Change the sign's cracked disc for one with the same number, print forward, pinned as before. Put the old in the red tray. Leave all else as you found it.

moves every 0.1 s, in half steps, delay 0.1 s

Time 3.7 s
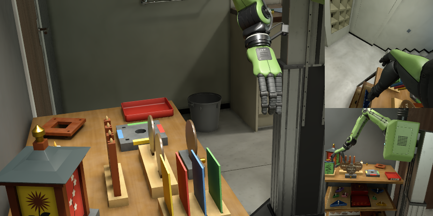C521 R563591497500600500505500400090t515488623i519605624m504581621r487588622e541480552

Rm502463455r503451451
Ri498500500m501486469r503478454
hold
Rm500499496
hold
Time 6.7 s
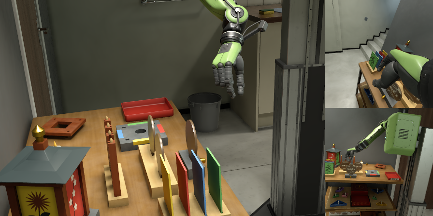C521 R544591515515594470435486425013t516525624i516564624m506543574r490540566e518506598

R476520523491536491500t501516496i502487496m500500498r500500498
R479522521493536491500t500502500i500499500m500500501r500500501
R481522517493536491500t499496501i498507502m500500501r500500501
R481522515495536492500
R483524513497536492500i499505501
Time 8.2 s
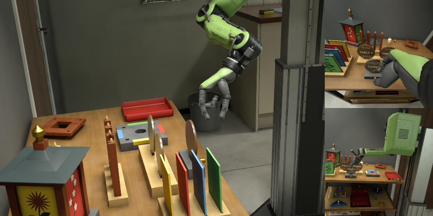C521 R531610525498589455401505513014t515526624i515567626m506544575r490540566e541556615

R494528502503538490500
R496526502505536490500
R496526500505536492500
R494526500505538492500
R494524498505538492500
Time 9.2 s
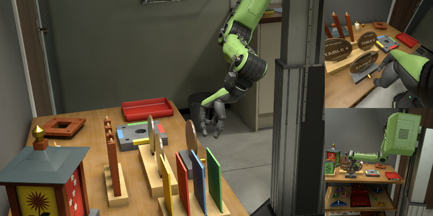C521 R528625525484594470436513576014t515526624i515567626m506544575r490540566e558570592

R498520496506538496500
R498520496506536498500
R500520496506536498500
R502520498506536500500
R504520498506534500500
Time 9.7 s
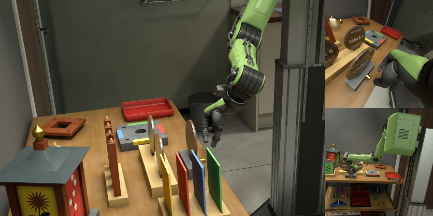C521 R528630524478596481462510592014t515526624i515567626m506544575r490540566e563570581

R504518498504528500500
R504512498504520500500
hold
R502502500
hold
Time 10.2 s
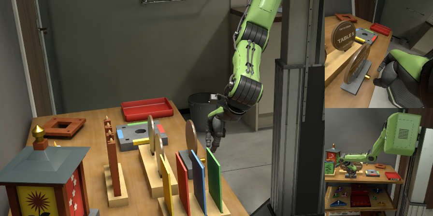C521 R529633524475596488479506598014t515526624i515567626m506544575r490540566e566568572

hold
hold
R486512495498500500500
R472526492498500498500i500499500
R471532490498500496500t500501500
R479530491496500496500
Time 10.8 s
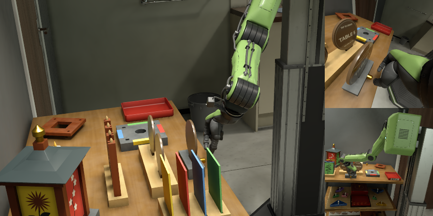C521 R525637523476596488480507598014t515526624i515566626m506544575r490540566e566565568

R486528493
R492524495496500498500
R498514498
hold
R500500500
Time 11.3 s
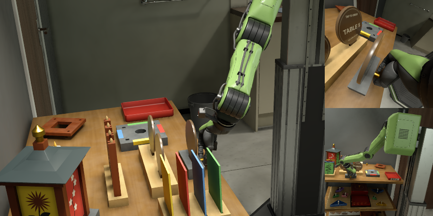C521 R522643522478596485480510597013t515527624i515566626m506544574r490540566e566563564

Rt500503500i500495500
Rt500504500
R500500500i500494500
Rt500503500i500494500
Rt500503500i501494500
Rt501500500i500498499
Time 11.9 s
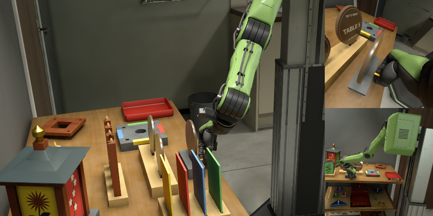C521 R522643522478596485480510597006t515531624i516559626m506544574r490540566e566563564

Rt500504499i501494498m500500499r500500499
Rt501509497i502491496m500500497r500500497
Rt501512496i502489496
Rt501511497m500500497r500500497
Rm500500497r500500497
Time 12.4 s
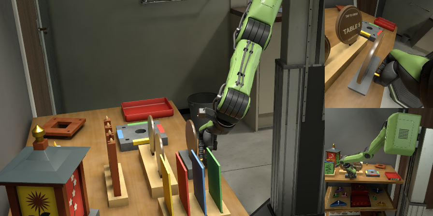C521 R522643522478596485480510597004t515532624i516558625m506544572r490540563e566563564

Rm500500497r500500497
Rm500500497r500500497
R502500500
R512500501t501511497m500500497r500501497
R524500504
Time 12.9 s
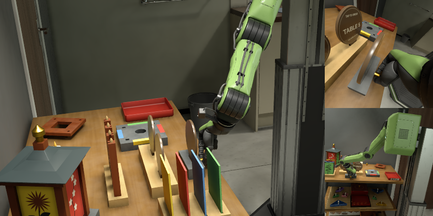C521 R523643522478596485480510597004t515532624i516558625m506544568r490540559e566564564

R532500506m500500497
R528500506t500508498i501492498r500501499
R518500503t500503499i500497499m500500501r500500501
Rt500499500i500501500
Rt500498500i500502500
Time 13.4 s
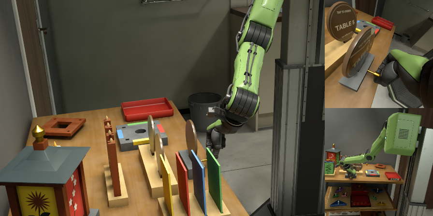C521 R528643523478596485480510597005t515532624i516558626m506544565r490542557e568567568

Rt500497500i500503500
R500500500t500496500i499504500
Rt500497500i499505500m500500501
Rt500499500m500499503r500499504
Ri500503500m500498504r500499506
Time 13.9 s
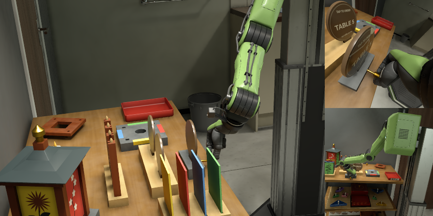C521 R529643523478596485480510597012t515527624i515564626m506544567r490541558e568567568

Rm500499504r500499506
R502498500t500497501i500505500m500499503r500500504
R506486502500500502500t500495501i500505500m500500502
R512472507498498506500t500496500m500501502
R515458509493494508500
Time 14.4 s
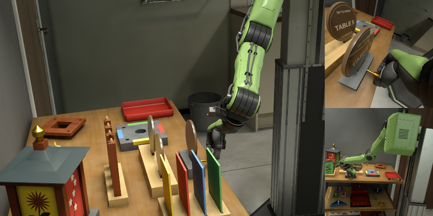C521 R529641523477596485479510597017t515524625i515570626m507543572r490540565e568568571

R517452511493494508500m500501502
R515458509494494506500
R510472507496496504500r500500501
R504486502
hold
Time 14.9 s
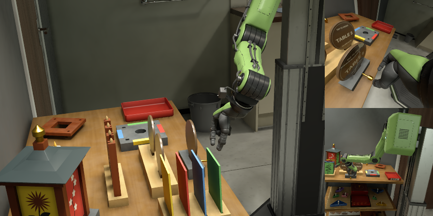C521 R533631525472594479474513596020t515523624i515571626m507544575r490540566e566571580

hold
hold
Ri500501500
Rt500496501i500506501m499500504
Rt500486502i502516502m499504521
Rt500474500i505526500m498524541
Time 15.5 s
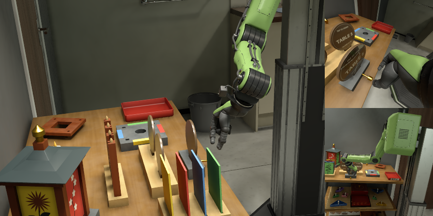C521 R533631525472594479474513596029t515518625i516579627m506543582r490540566e566571580

Rt500472498i507525498m499548544
Rt500479497i506517497m501556526
Ri504508498m502534508
Rm502518500
hold
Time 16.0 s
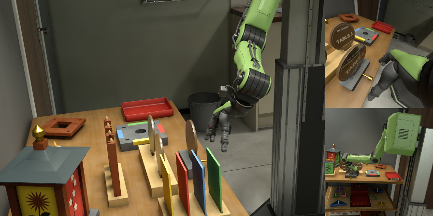C521 R533631525472594479474513596096t515488623i524606624m506602626r490540566e566571580

hold
R500488498500492498500t500506501i500494501m500493499
R496476498502482498500t500512501i500488501m500489499
R492468495504474496500t500515501i500487501m500489500
R492470495506468494500t500513500i500489500m500488500
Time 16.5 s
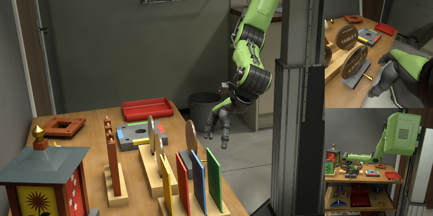C521 R532627524476595478464512592080t515499624i524594626m507595625r490540566e564571582

R492470493506464494500t500513500i500489500m500488500
R492470493506462494500t500513500i500490500m500488500
R494470496506462496500t500513500i500489500m500488500
R494468494506462496500t500511500i500488500m500488500
R496468494508462499500t500509500i500488500m500488500
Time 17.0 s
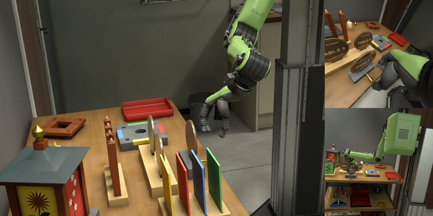C521 R531620523486597478438509578046t515517624i524578626m507578625r490540566e560570586

R496466494508464499500t500499500i500498500m500499500
R496466494508464501500t500504499i499497499m500497499r500500498
R497466492508462501500t500503500i500496500m500496500r499500500
R497464492510462501500
R496466494514464501500t500499500i501500500m500501500r500500501
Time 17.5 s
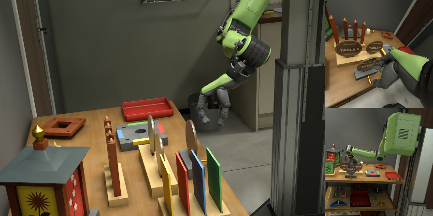C521 R530610521494598483413504550028t515524624i524568626m507568625r490540566e554567590

R492468493516466501500t500505499i500497499m500498499r500500499
R489472491516466501500t500502500i500499500m500499500r501500500
R483476491518468501500
R478482493522468501500i500501500
R476488494524470500500
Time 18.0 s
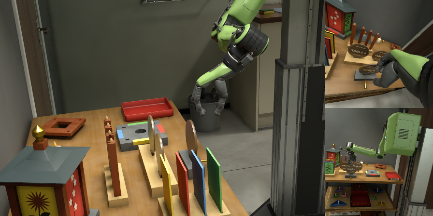C521 R527604519496600496403497525026t515526624i524567626m507567625r490540566e551564590

R472492494524470500500
R468496496524470500500
R466498498524470500500
R466502498522472499500
R466504498520472499500
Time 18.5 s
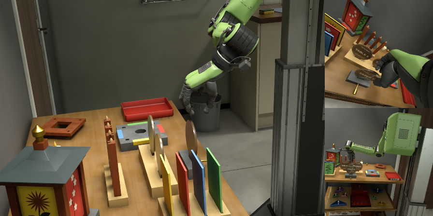C521 R519603519495598517400495496026t515526624i524567625m507567625r491540566e548561587

R472506498514478501500
R480504499510484501500
R490502499504490500500
hold
hold
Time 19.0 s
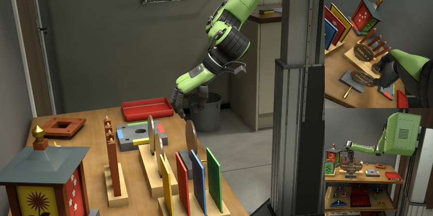C521 R514604519491596526402496481026t515526624i524567625m507567625r491540566e546559586

hold
hold
R500516500t500503500i500499500m500499500
R500532500498500496500t501508498i499497499m500496499r499500498
R502542500498500496500t500503500i500499500m500499500r499500500
R502544500496500496500t500507498i499496499m500496499r500500498
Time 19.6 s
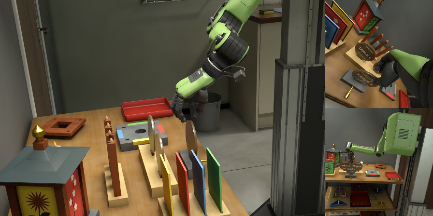C521 R514608519493597525402498481019t516531623i523565625m507565625r490540565e547560586

R502540500496500496500t500499500i500501500m499500500r500500501
R502532500t500496501i500500501m500501501
R502516500498500498500m500502501
R502506500
hold
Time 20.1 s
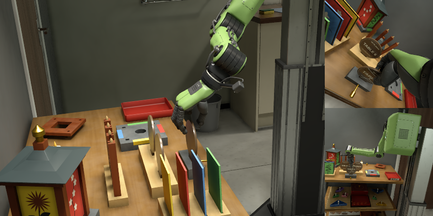C521 R514616519495597523402500481022t515528624i523565626m506565625r490540566e549562587

Rt500505500i500495500m500496500
Rt500506500i500494500m500495500
Ri500493500m500495500
Rt500505500i500493500m500495500
Rt500504500i500493500m500495500
Rt500504500i500493499m500495500
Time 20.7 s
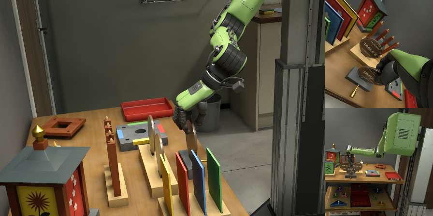C521 R514616519495597523402500481007t515535624i524556626m506558626r490540566e549562587

Rt500501500i500497499m500494500
Rt500500499m500494500
Rt500508497i499495498m500498498r500500499
Rt501516495i498492498m499497497r500500497
Rt502520493i498491497m499495496
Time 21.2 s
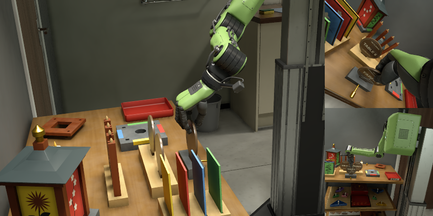C521 R514616519495597523402500481003t515535624i524553626m506553626r490540566e549562587

Ri497490496r500500497
Rm500493496r500500497
hold
Rt502517494r500500497
hold
Rr500501497
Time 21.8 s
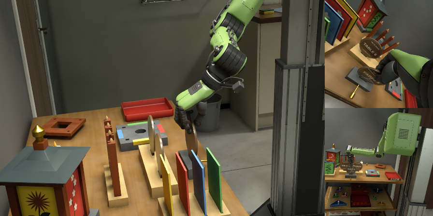C521 R514616519495597523402500481001t515537624i524553626m507554625r490540559e549562587

hold
R502498500
Rr500501498
hold
hold
R500494500e500494498
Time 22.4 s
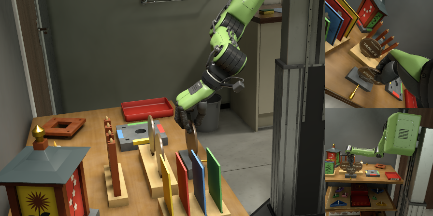C521 R514616519495597523402500481001t515537624i524553626m507554625r490542556e549562587

R500482500e500480498
R502466500e500466498
R502458500e500458500
R502462500e500462500
R500476500e500474500
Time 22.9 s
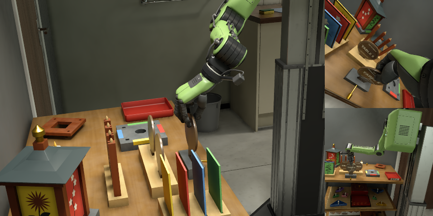C521 R514609519495597523402500481001t515537624i524553626m507554625r490542556e549554587

hold
hold
hold
hold
hold
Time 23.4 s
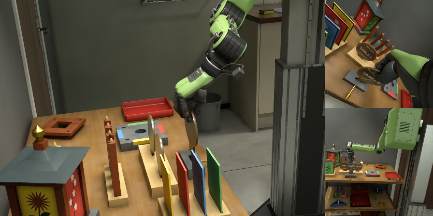C521 R514607519496597523402500481001t515537624i524553626m507554625r490542556e549553587

R493488520502502506500
R483482543501506512500
R475484573501510516500
R470490590503514520500
R467494602505514520500
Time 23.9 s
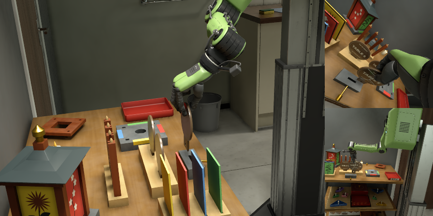C521 R511604527489597524401493484001t515537624i524553626m507554625r490542556e545551594

R467498602505514520500
R469504602505516520500
R469506602505516518500
R467508602507516518500
R465508602507514518500
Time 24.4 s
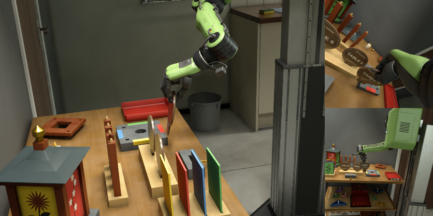C521 R501605556474592530404473498001t515537624i524553626m507554625r490542556e536541614

R467508602507514516500
R467508602507514516500
R465508602505512516500
R465506602505510516500
R467504602505510516500
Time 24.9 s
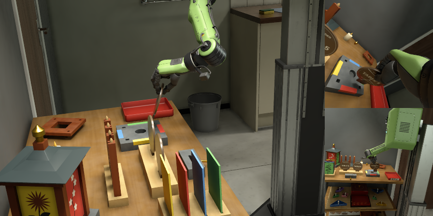C521 R491607584464585538409458507001t515537624i524553626m507554625r490542556e532532625

R467502602503512516500
R467502602501510516500
R467500602501510516500
R467498602499510516500
R467496602499512514500
